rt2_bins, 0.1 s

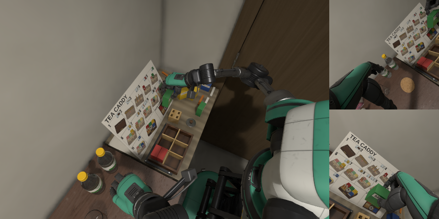R 520 -217 249, 18 0 -98, 98 0 18, 15, tips 15 26 125, 15 68 125, 7 45 63, -10 42 56, -22 42 51. L 429 205 311, 0 0 -100, -96 27 0, 96, tips 15 12 123, 21 -106 124, 4 -106 125, -13 -107 122, -28 -104 102. Base. Camera 346 254 848, 21 -53 -82, -90 -42 4

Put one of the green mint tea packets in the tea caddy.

0 122 145 122 128 128 128 254 128 128 128 128 128 128 128 128 128 128 128 128 128 128 128 128 128 128 128 128 128 0 128 128 128 128 128 128 128 128 128 128 128 128 128 128 128 128 128 128
